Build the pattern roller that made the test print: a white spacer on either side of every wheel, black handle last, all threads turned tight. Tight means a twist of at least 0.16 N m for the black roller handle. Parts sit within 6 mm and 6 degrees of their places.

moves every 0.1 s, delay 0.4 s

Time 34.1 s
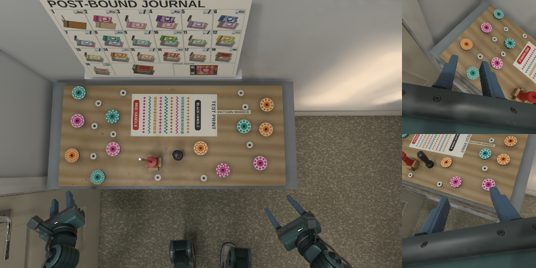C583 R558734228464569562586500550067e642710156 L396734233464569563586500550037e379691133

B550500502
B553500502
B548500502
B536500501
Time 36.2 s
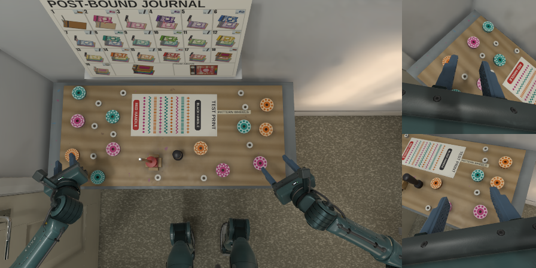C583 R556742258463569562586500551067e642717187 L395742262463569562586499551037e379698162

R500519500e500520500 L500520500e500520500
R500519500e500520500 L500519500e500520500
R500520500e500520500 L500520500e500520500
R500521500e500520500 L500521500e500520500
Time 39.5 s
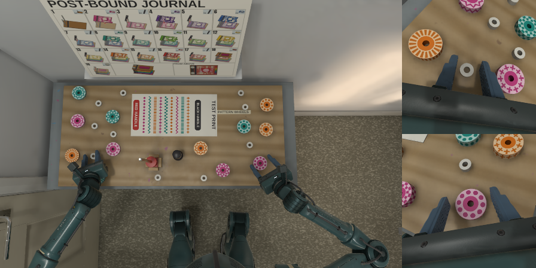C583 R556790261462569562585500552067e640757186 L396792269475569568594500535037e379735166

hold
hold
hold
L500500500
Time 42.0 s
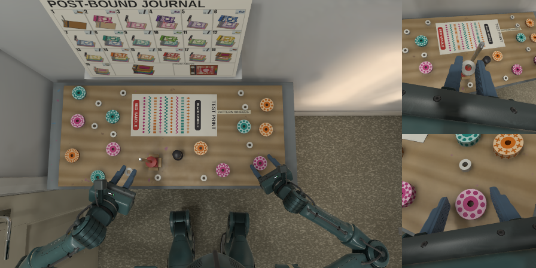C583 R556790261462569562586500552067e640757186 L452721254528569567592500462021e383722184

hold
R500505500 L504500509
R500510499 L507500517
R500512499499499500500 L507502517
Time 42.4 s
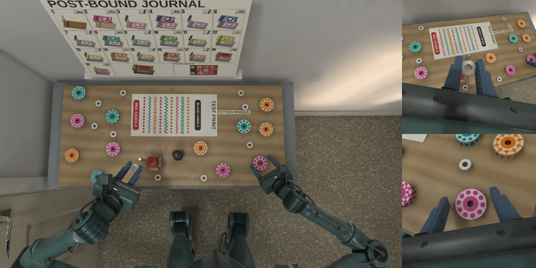C583 R556790261462569562585500552067e640757186 L454718256529569566592500460021e385721187

R500509500500499499460 L505503512
R499504501500500499460 L502504506
R499502501500500500460 L501506502
R499502501499500500460 L500509500
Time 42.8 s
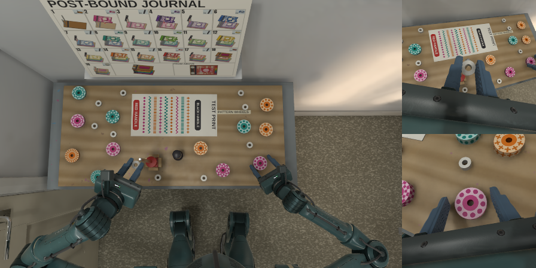C583 R556793261462569562585500552067e640758185 L456719261529569566592500460021e386720191

R499502500499500500490 L500512500
R499502500499500500490 L500519500
R500500500500500501490 L500526500
R500493500 L499538500
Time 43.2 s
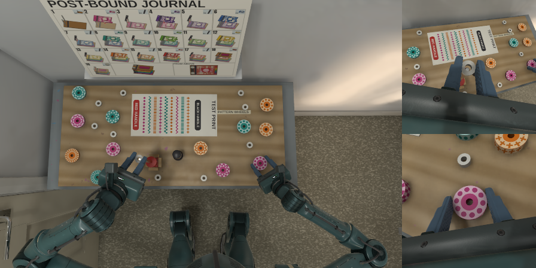C583 R556794261462569561585500553052e640759186 L457721263529569566592500460021e387721192

R499482500 L500548500
R497463500 L500554500
R494448499 L500555500
R486439497500498499500 L499555500
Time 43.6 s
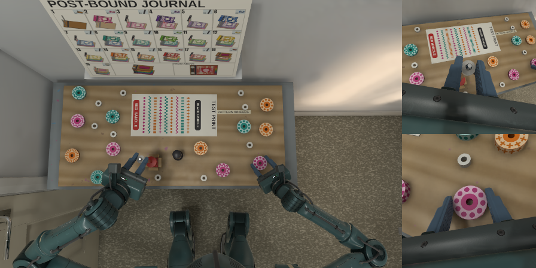C583 R556794261462569561585500552052e640758186 L457730263529569566592500460021e385725188

R477438495500496500500 L500553500e496510491
R468443492500495500500 L500546500e497507494
R461448490500494500500 L500536499
R453454489500493500500 L499523500
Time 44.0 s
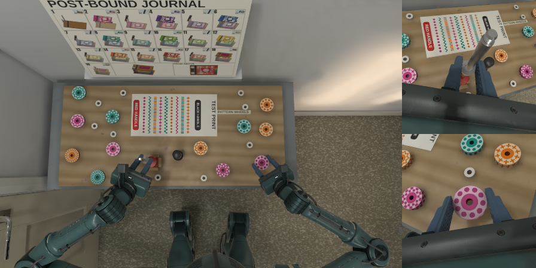C583 R554777261462569561585500553052e639754192 L457753263529569566592500460021e382732183

R447459488500492500500 L499511500500500500515
R444465486500492500500
R442467485500491500500 L500499500
R441469485500491500500 L499498498
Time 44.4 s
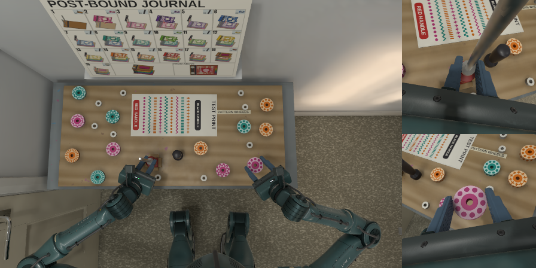C583 R540753258458569558581499559052e626750213 L457771263529569566592500460021e382735181

R441469486500491500500 L498498496
R441469486500491501500 L496498491
R440470488500491501500 L493497485
R439473497501491501500 L486497478500499500500
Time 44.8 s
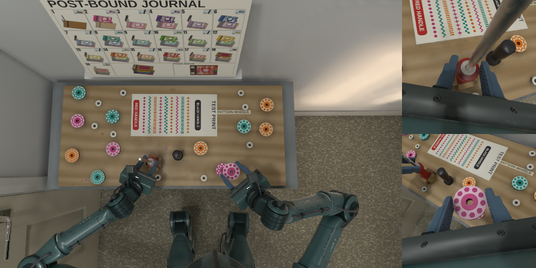C583 R517738251452570553573499568052e604739232 L457772263529569566592500460036e382735181

R438478507501490501500 L478497477500498500500
R441484518501491501500 L469500492500496500500
R447490525500492501500 L463503513500493500500
R462495523500494501500 L457506530500491500500
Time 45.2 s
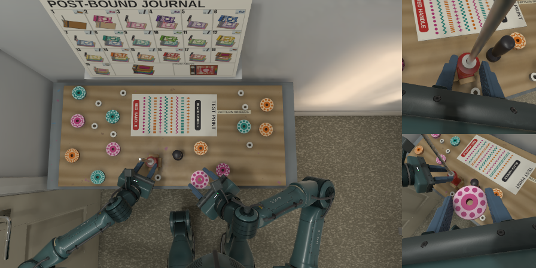C583 R488725246445570545562498578052e580727238 L453771257528569567592500461036e380734173

R476498516501496501500 L454507539500490500500
R490499508 L453507542500489500500
R497500504 L452507543500489500500
L452508543500489500500
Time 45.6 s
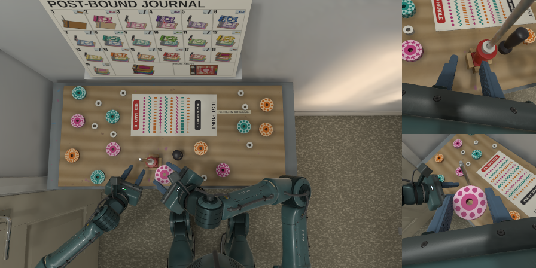C583 R468720252441571539553499585052e563722238 L441771258523569569595500468036e379733164

L453508543500489500500
R501500500 L453508542500489500500
L455511541500490500500e506503528
L465520535501492500500
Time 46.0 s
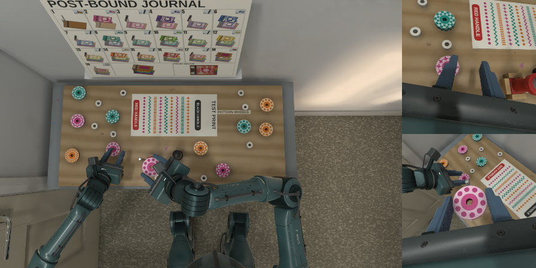C583 R463720255439570538551498586052e561722238 L420774275513569571598500483036e379734170

L478528527501494501500
L490529517
L497521509
L500511503
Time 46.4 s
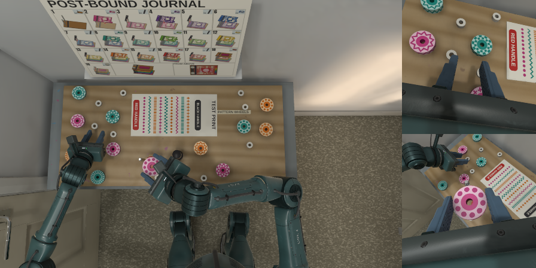C583 R463720255439570538551498586052e561722238 L399780294502569572600499498036e382736181

hold
hold
R491499505 L501506500
R483499509 L501510500
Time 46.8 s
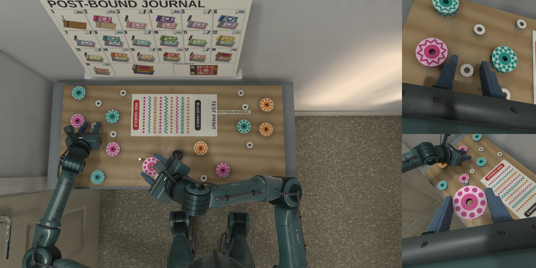C583 R464720255439570538551498586052e561722238 L396789298499569573600500501036e383739186

R478500511 L500512500
R480500511 L500508500500500500463
R486501508 L500504501
R492503504 L500502502
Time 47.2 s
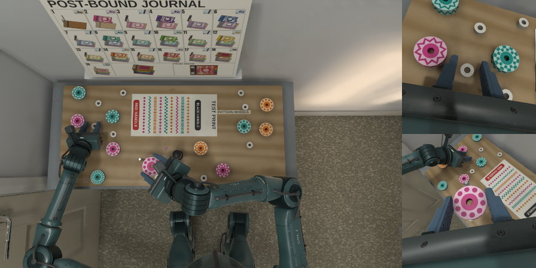C583 R460720257439570538551498586052e558721237 L396791298499569572600500501036e384739186

R497505502
R499508501
R500510500
R500512500 L500500500
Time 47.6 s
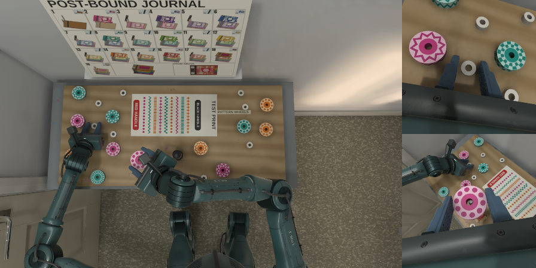C583 R454720260439570538551498586052e553720236 L396793299499569573600500501024e384740187

R500518500 L500494500
R500526500 L501484500
R500536500 L505467496500501500500
R501546500 L511456491500502500500
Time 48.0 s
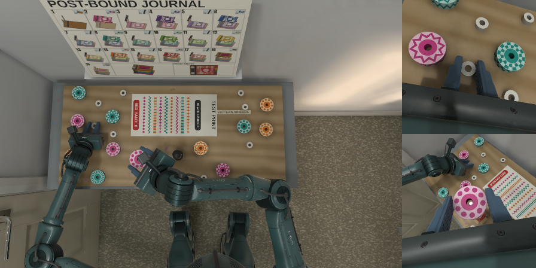C583 R453723260439570538551498586052e553723237 L396793299499569573600500501022e384740187

R501552500 L521452482500505500500
R500552500 L531455474500507499500
R500551500 L535458469500508500500
R500551499 L537459468500508500500
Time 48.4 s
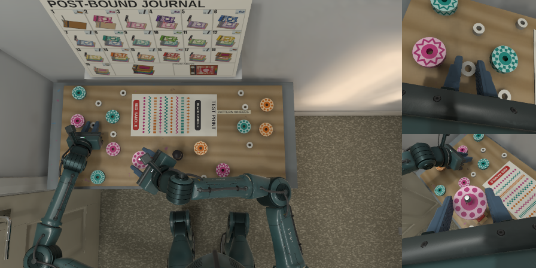C583 R453739260439569538551498586052e556732238 L399781297500569573600501500022e383737184

R501544500e505528496 L537459468499508500500
R500534500 L538459468499508499500
R500521500 L538459468500509499500
R500511500500500500515 L537460468500509500500
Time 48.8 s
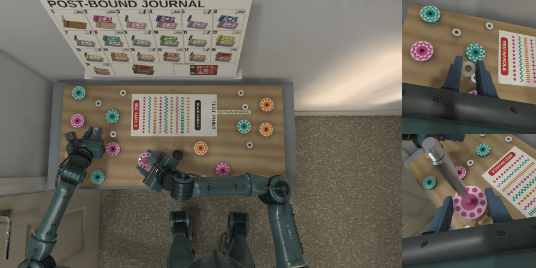C583 R453758259439569538551498586052e560745237 L411765287506569573600501491022e380733176

R500503500 L537459468500509500500
R501499500 L538459468499508500500
R502498499 L538459468499508500500e503489512
R504498498 L538460470500508500500e505484515
